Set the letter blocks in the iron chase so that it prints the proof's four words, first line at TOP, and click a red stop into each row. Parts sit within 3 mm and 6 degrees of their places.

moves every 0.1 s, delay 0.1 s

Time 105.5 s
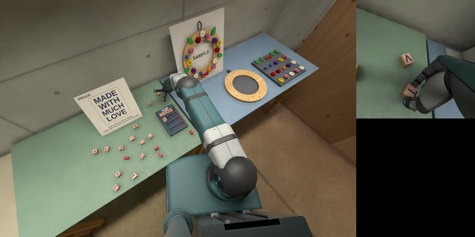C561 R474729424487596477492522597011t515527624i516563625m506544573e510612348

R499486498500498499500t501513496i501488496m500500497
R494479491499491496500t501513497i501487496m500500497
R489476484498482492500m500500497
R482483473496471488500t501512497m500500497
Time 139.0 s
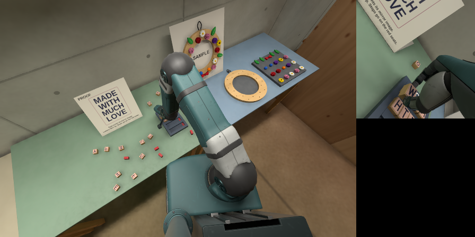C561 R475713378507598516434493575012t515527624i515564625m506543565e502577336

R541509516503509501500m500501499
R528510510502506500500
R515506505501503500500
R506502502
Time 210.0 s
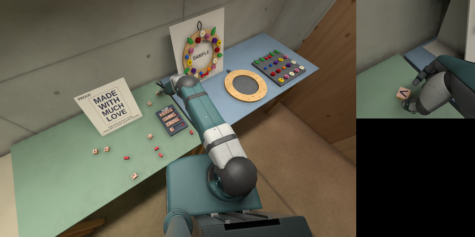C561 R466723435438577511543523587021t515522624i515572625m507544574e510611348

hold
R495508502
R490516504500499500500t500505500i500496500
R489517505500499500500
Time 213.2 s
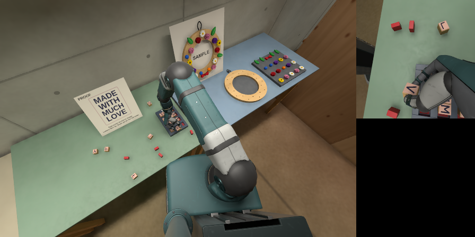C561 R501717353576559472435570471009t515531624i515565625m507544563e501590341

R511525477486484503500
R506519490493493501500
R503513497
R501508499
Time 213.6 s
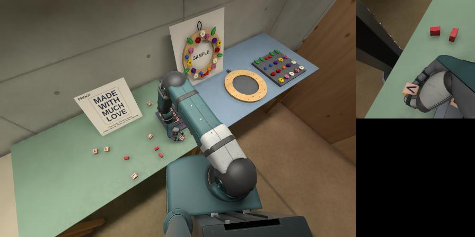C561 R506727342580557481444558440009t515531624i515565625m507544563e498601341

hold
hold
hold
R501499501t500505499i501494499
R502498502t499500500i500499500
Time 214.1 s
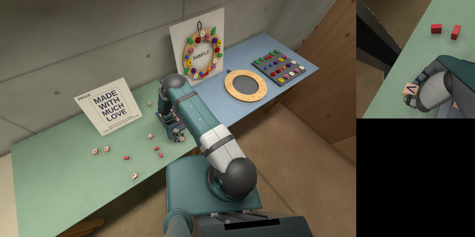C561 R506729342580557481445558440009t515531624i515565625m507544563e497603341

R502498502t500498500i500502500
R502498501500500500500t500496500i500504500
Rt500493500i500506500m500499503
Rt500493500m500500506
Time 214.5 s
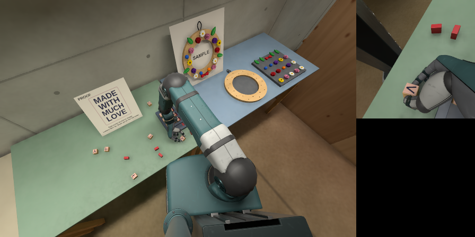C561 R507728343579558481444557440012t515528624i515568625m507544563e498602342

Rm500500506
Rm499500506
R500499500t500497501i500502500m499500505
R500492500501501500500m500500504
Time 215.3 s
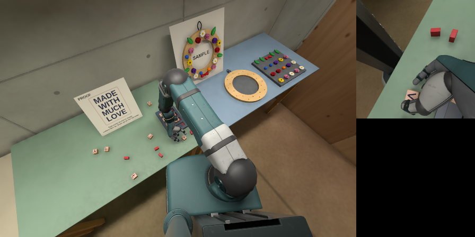C561 R507723343579559481442559444024t515519625i515574625m507544574e499595341

R502495500515510503500
R502499500516511504500
R502499499516511505500
R503498499516511505500
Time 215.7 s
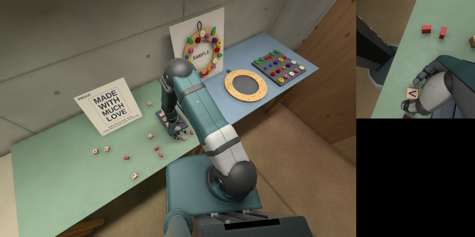C561 R507720343573566484433566466025t515519625i515574625m507544574e502584339

R503498500515511505500
R503499500515511506500
R502499499515511506500
R502499499515512507500
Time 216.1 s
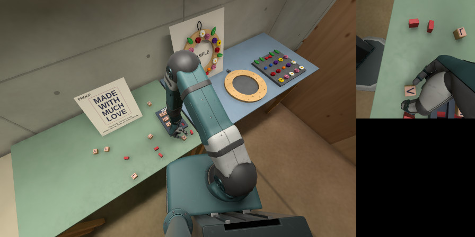C561 R508719343565575489424565494025t515519625i515574625m507544574e505576337

R503499499515512507500
R503499499514512508500
R503499499514511508500
R502500499514511509500
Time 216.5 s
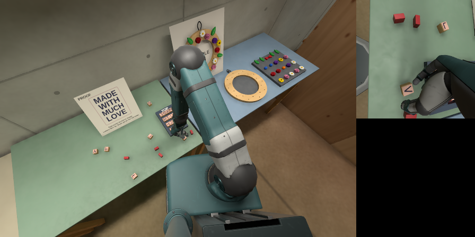C561 R508719343555583495419555522025t515519625i515574625m507544574e507572336

R502500499514512509500
R503501498513512510500
R503503498513511510500
R503505498513510510500
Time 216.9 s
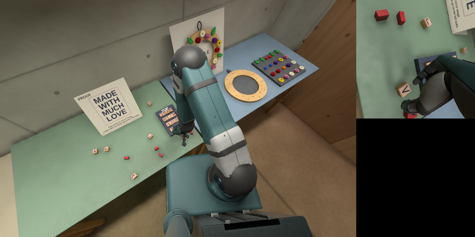C561 R509720342543590504419536546025t515519625i515574625m507544574e508573337

R503506499513510511500
R503507499513510511500
R503507499511509511500
R502505499509507508500
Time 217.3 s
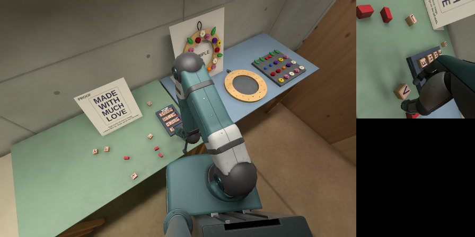C561 R509722342529594516424513563025t515519625i515574625m507544574e508583342

R502503499506504505500
R501501499503502503500
hold
hold
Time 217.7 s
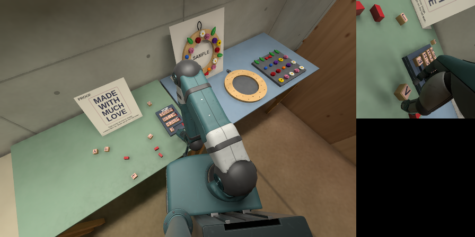C561 R510723342522595522428501569025t515519625i515574625m507544574e508591344

hold
R500506503500501500500
R500512505499501500500t500507500i500495500
R500511504499501500500
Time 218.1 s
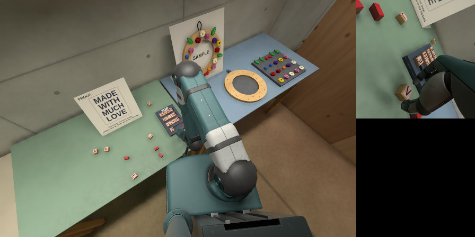C561 R510725343522595522429500570024t515519625i515574625m507544574e508592345

R501508501t500507500i500495500
R500504500t500506500i500495500
R500502500t500505500i500495500
Rt500503500i500497500
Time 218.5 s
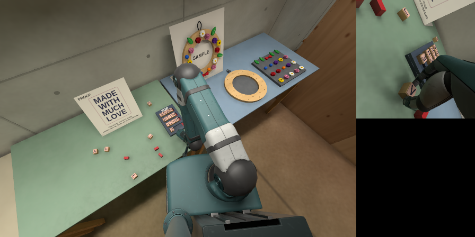C561 R510728344522595521429500570013t515527625i515568626m507544574e508595346

Rt501505498i501495498
Rt501510497i501490497m500500497
Rt501514496i502487496
R500500500500501501500t501513496m500500497
R500500501497507504500i502487497m500500497
R501501502492516509500m500500497
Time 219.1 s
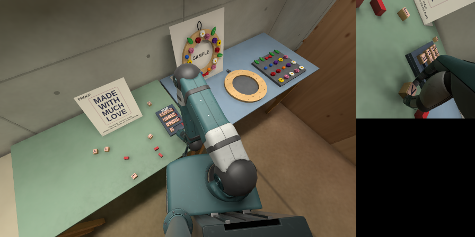C561 R510728343521595521429500571011t515529624i515567625m507544571e508596346

R503500503489529517500m500500497
R504500503488537522500
R504501502491532520500m500500497
R503501501495522514500
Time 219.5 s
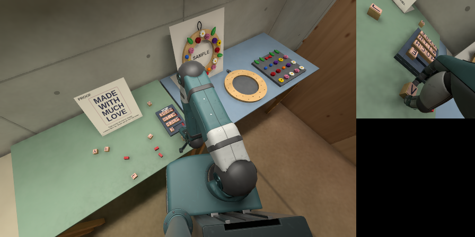C561 R510729344503600502462499592011t514529624i515567625m507544567e512593347

R502497500498512507500
R501493500t502512497m500501497
R500489501500499500500
R497486504501497499500
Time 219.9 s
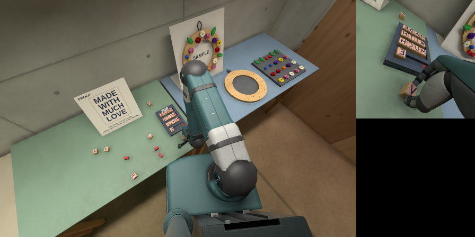C561 R510727344489599498482500598011t515529624i515567625m507544565e514593347

R489481513504491496500
R481479522507485494500
R474485528510481492500
R471493530511480491500
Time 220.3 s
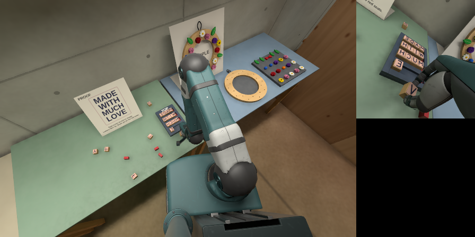C561 R506720349495600503469496595012t515529624i515567625m507545563e512583344

R476498524509484493500
R484499515506490496500
R492500506503495498500
R497500501
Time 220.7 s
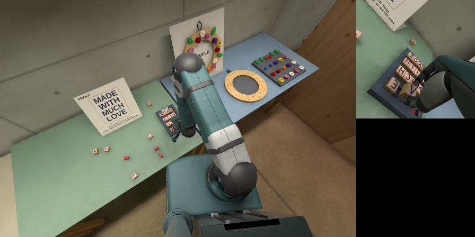C561 R497718360504599516447488584012t515529624i515567625m507545563e508581341

hold
hold
R501505500499502501500
R502510500498503501500
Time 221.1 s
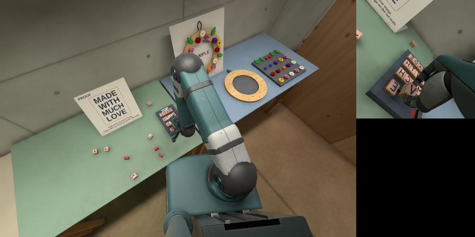C561 R496718360504599516446488583012t515529624i515567625m507545563e507582341

R502511500
R501509499
R500506500
R500505499
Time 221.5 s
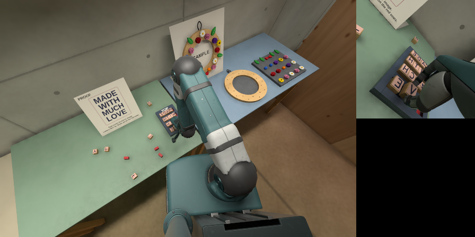C561 R496722360503599515448489585012t515529624i515567625m507545563e507585342

hold
R500501498
R500501499497500499500
R499503501493500497500
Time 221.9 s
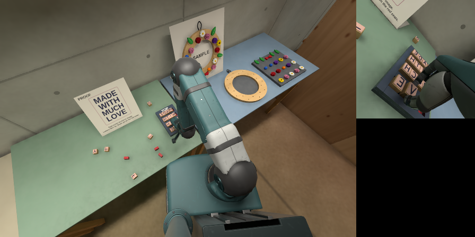C561 R496723360503599514448489585011t515530624i515567625m507545563e507587343

R498504502492500497500
R497504501493500497500
R497503500
R498502499498500500500
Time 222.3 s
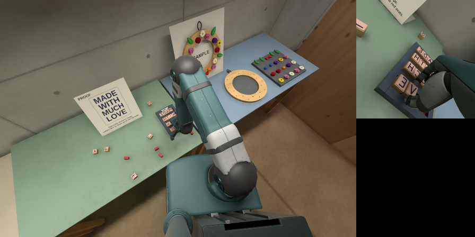C561 R495725360507600504448500585011t515530624i515567625m507545563e507585342

R499501499
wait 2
Rt501506499i501493499
R501500499t500501500i500500501
Rt500498500i500502500
Rt500496500i500504500
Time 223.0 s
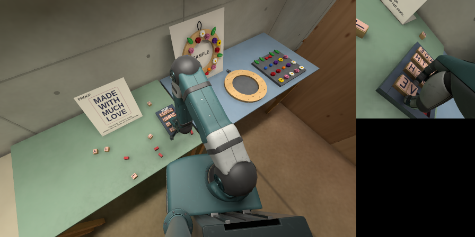C561 R495725360507600503448501585012t515529624i515568626m507545563e506585342

hold
R500500500
R500499500i500501500
R500494500
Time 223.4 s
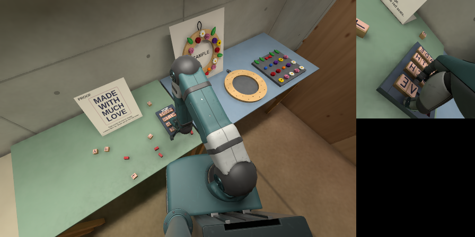C561 R495725360507600503448501585018t515525624i515571626m507545563e506585342

R499487502t500495500i500503500m500499503
R495483508t500494500m500499506
R489484515500499500500
R480490527500498500500m499500506
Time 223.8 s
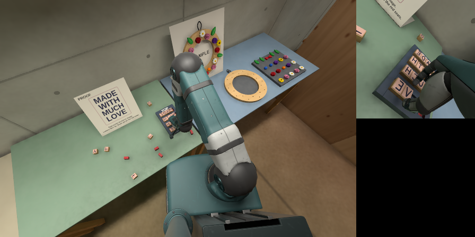C561 R494721361507600503448501585022t515522624i515574626m507544566e507580340

R471497537500497500500m499500506
R466500541501496500500
R465500542501496500500
R464499542501497500500
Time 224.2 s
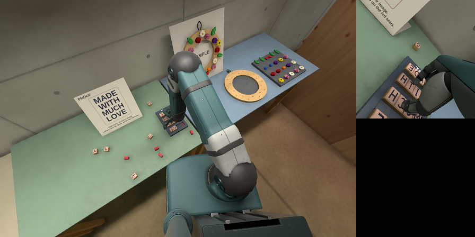C561 R483719375508600504444501583025t515519624i515575626m506543573e505579338

R462499542501497500500m500500501
R461500541501496500500
R461500540501496500500
R460499539501497500500
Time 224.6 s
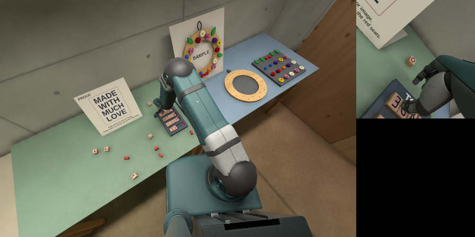C561 R466719394508600505440501580025t515519624i515575626m506543574e501585339

R461500537501497500500
R467504531
R475509522501498501500
R486512512
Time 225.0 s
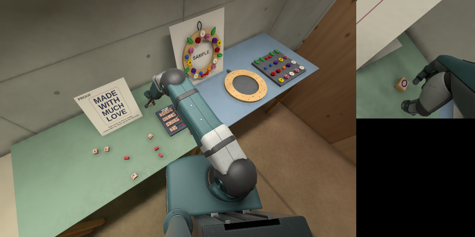C561 R450719410508600505437501577025t515519624i515575626m506543574e497598340

R495512504
R499508500
R500503500
hold
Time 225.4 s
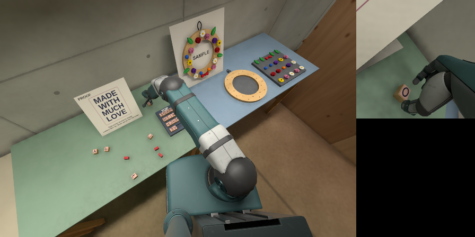C561 R447724413508600506436500577025t515519624i515575626m506543574e495605340

R501500500500500500500
hold
R500505499
R499510499t501505500i500493499
R499510499500499500500
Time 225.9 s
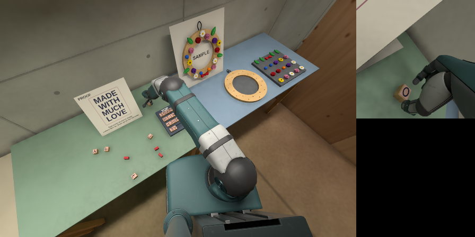C561 R446725413508600506436500577025t515519624i515575626m506543574e495606340

R499507499i500494500
R499505499t500504500i500496500
Ri500496500
R500501500t500504500i500495500
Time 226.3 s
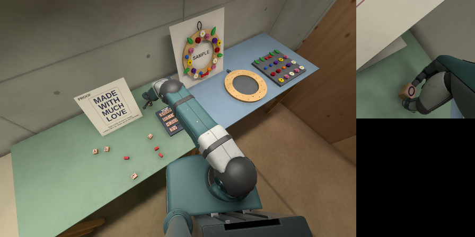C561 R446728413508599506435500576016t515524624i515568626m506543574e495609340

Rt500504500i500495500
Rt500504499i500496499
Rt500508498i501492497m500500497
R501499500t501513497i502488496
R502492499m500500497
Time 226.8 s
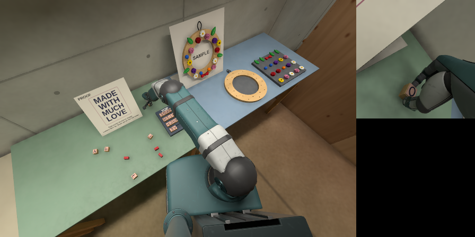C561 R446728412508599507435500576013t515526624i515566626m506543574e495610340

R504484497t501514497i501488497m500500497
R514475491501501500500i501488497m500500497
R525470484502502500500m500500497
R536477475502502501500
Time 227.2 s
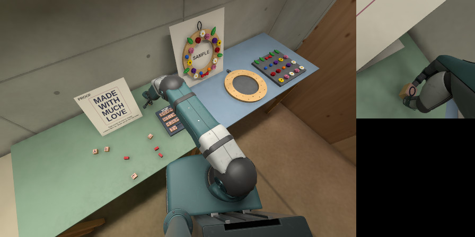C561 R449722411508599507436499577012t515528624i515565625m506544569e496601340

R544489467502503500500t501512496i502487496m500500497
R547497464502503500500
R546499463503503500500m500500497
R545500462503503500500
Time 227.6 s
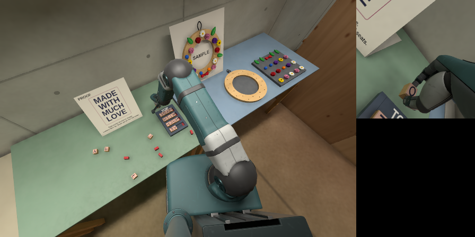C561 R466715398507599511439495579012t515527624i515565625m506544566e501584339

R544501461502503500500t501513497m500501498
R542501461502503500500
R541502460502503500500
R538503460503503500500
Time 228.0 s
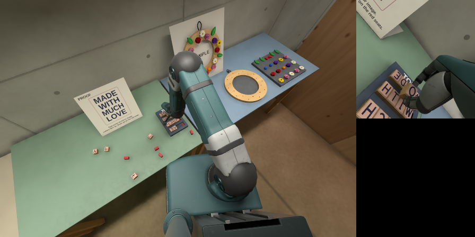C561 R485715381507599515443491581012t515527624i515565625m506544564e507578339

R535505462503503500500
R526505472
R516504482501501499500
R508502491
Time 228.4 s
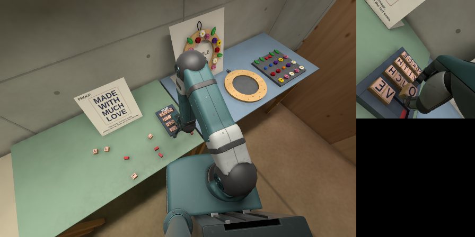C561 R499717366507598519446488583012t515527624i515565625m506545564e510580342

hold
hold
hold
R500506501499501500500
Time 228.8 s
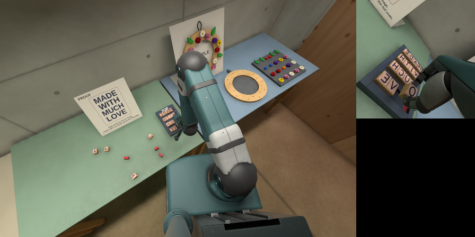C561 R501717364508598519446488583012t515527624i515565625m506545564e511581342

R501512501498501500500
R501512501
R500509500
R499506500
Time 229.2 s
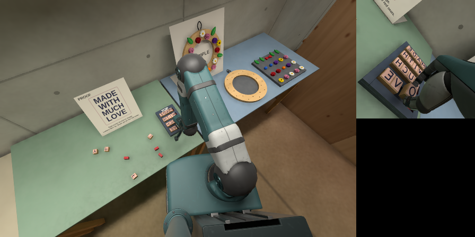C561 R501721364508598518447489584012t515527624i515565625m506545564e511584343

R500504499
R500502498
R501501498
R500502500496500499500
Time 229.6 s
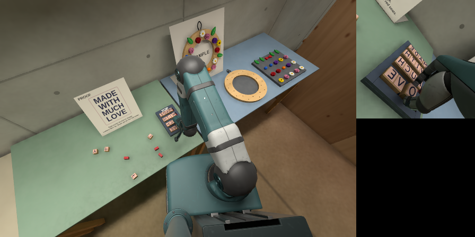C561 R501723363508598518447489584012t515527624i515565625m506545564e510586344

R499503501493500498500
R498505502492500497500
R497505501493500498500
R497504500496500499500
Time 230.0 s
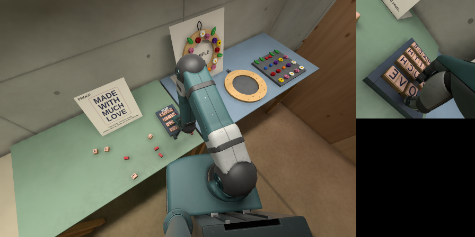C561 R500725364511599508447499585012t515528624i515566625m506545564e510585343

R498502499
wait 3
Rt500506499i501493499
R500499499t501500500i500499500
Rt500498500i500502500
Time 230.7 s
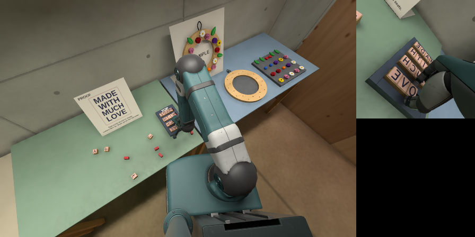C561 R499726363511599506447501585012t515528624i515566625m506545564e510585343

Rt500496500i500503500
hold
Rt500498500
hold
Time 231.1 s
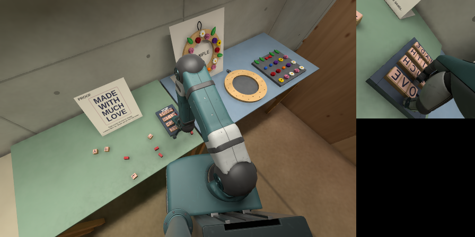C561 R499725363511599506447501584017t515524624i515569626m506545564e510584343

R500499500i500501500m500499505
R500494500t500499500m500500506
R499489500499500500500t500498500i500503500m500500506
R492485499499498500500m500500502
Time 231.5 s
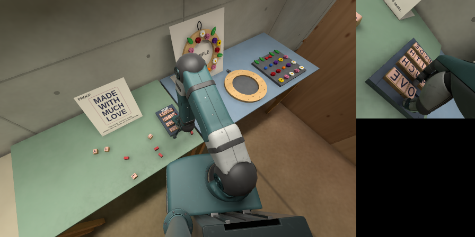C561 R499724363511599506447501585019t515523624i515570626m506544568e510583343

R483484498498496499500m500500502
R470489495496492498500m500500502
R457496492494489497500
R449499488494487497500m500500502
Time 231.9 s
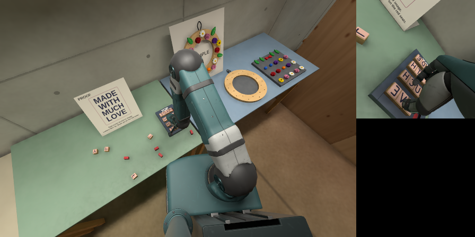C561 R490718361513599503439506579021t515522624i515573626m506544571e506576338

R446500484494487497500m500500502
R446500480494487496500m500500502
R447500477494487496500m500500502
R453502477495488496500
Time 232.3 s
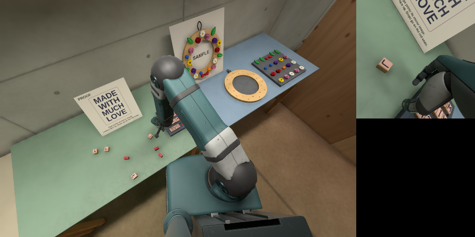C561 R470718356518598497427515567021t515522624i515573626m506544573e493575329

R462505480496491497500
R475508486498494499500
R488510492499497500500
R495507496
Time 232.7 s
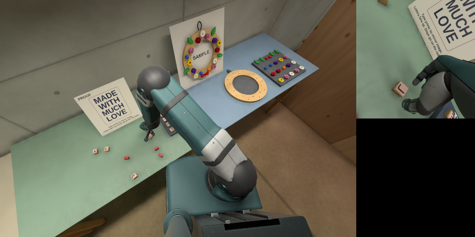C561 R454721348523597495419522554021t515522624i515573626m506544574e485577323

hold
hold
hold
R500508499
R499516498t500504500i500494500
